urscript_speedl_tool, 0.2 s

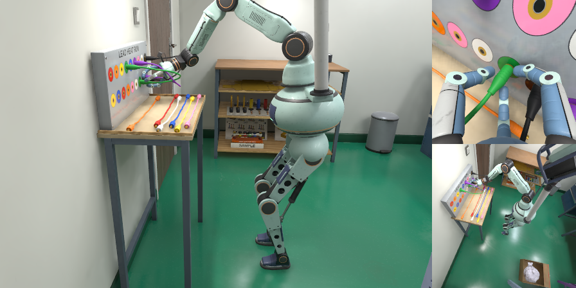R -344 302 1658, -84 42 -34, -25 25 94, 36, tips 0 -25 146, 23 13 146, -23 13 146. Base. Camera 1245, 1 36 93, 100 -1 0

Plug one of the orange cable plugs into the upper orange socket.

speedl(in_tool([0.027, 0.007, -0.094, 0.00, 0.00, 0.00]), a=5)
rq_move(186)
set_thumb([0.000, 0.000, 0.000])
set_index([0.000, 0.000, 0.000])
set_middle([0.007, -0.001, 0.003])
set_base([-0.002, 0.000, 0.00])
